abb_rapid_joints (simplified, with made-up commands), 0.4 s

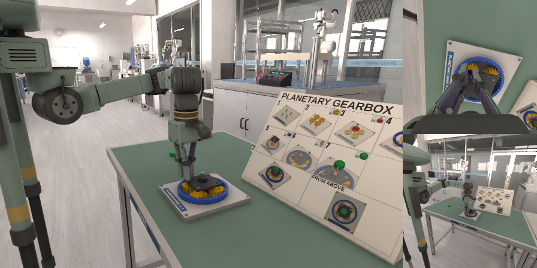R joints -19 98 82 124 79 92 -27, 511 -272 64, -1 0 -100, 98 20 -1, 8. Torso joints 618. Base. Camera 232 -858 354, 47 84 -27, 87 -49 0
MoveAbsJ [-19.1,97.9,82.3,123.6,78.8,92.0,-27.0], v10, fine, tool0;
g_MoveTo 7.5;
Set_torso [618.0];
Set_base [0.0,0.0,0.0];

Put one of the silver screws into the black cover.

MoveAbsJ [-18.5,94.6,80.6,122.9,81.1,95.5,29.0], v40, fine, tool0;
g_MoveTo 0.3;
